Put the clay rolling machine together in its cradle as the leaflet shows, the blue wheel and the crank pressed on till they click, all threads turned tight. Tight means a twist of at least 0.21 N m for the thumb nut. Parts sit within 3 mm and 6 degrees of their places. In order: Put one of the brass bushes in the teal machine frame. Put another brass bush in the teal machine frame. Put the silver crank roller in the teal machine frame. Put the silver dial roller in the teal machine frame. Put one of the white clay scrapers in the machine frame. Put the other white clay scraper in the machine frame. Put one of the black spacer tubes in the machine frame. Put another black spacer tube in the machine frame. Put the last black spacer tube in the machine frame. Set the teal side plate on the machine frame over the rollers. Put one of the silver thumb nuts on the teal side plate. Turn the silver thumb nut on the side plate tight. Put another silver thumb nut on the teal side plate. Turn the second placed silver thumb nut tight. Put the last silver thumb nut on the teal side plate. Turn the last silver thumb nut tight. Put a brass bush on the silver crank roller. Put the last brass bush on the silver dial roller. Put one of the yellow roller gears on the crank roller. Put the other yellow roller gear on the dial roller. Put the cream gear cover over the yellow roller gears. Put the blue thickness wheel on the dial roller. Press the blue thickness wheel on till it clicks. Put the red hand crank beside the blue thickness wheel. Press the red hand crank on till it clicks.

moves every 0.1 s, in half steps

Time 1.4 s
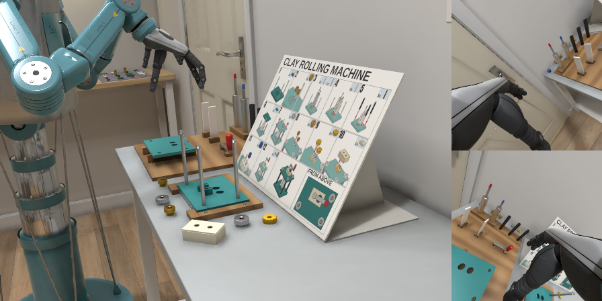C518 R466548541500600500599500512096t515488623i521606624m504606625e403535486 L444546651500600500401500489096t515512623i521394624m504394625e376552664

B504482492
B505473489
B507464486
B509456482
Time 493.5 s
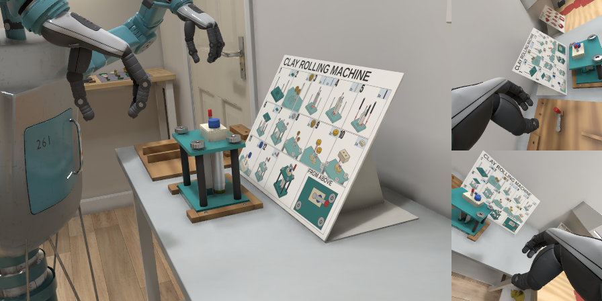C518 R455536414501600500600499508047t515515624i524578625m506578625e390530369 L483535562501600499410501543027t515474624i524432625m507432625e430521629

hold
L500500500 B500500501
B499500508
B498499521
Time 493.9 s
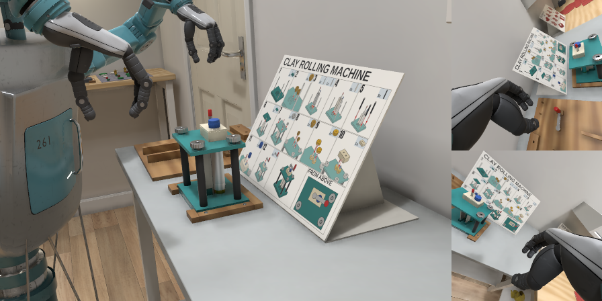C518 R456536414501600500600499508047t515515624i524578625m506578625e392530370 L483535562500600500410500543027t515474624i524432625m507432625e429521630

B496499535
B495499548
B494498558
B493497565
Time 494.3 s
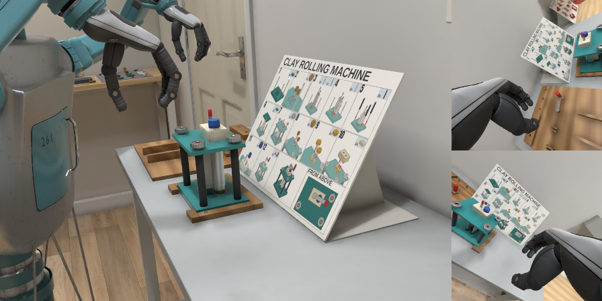C518 R466536429500600500597500523047t515515624i524578625m506578625e409530375 L471535579501600500404501529027t515474624i524432625m507432625e409521638

R500500500 B492497569
B492498570
B493498567
B494498561
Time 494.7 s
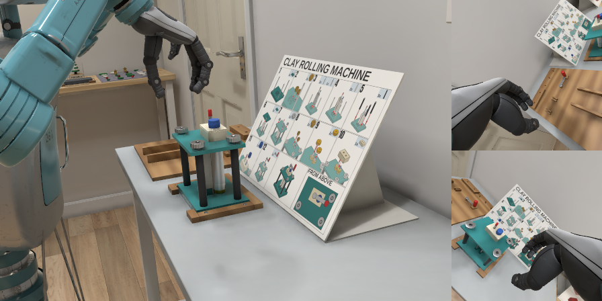C518 R477535453500600500590500543047t515515624i524578625m506578625e432530388 L450535601501600500400501508027t515474624i524432625m507432625e376521645

B495498552
B496499541
B497499527
B498500513
